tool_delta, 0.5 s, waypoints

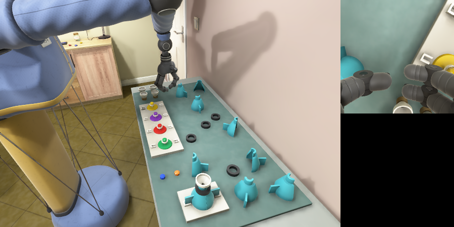R -47 555 1043, -1 100 0, -80 -1 -60, 15, tips 0 -19 158, 15 18 160, -15 18 160. Base. Camera 668, -3 58 82, 100 6 0

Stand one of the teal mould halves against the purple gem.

R517392502501501431499t500501500i500499500m500499501 B500500500
